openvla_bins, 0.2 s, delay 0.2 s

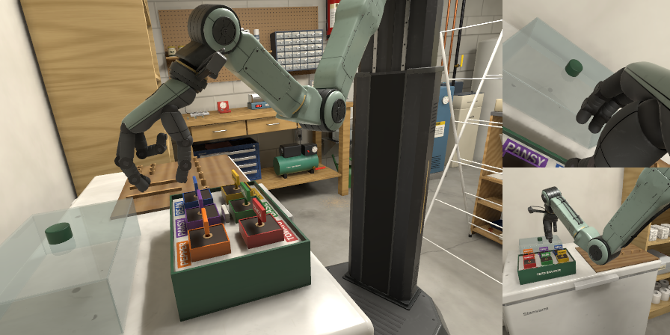R -156 16 487, 9 95 31, -97 15 -17, 44, tips 19 25 149, 31 88 150, 9 87 150, -14 49 80. Base. Camera 297, -8 -95 -30

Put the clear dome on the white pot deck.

100 138 113 126 124 127 97 128 128 128 128 128 128 128 128 128 128 128 128 128 128 128
